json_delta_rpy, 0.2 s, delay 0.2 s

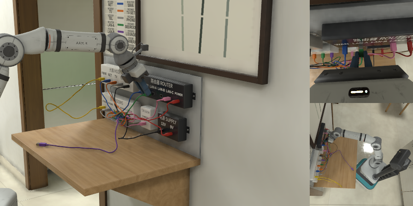R 622 350 214, 44 33 -84, 63 -77 2, 14. Base. Camera 754 -1305 564, -6 97 -23, 100 6 0

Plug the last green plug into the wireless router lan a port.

{"arm": {"position": {"x": 3.8, "y": 2.7, "z": -0.6}, "grip": 0.00}}
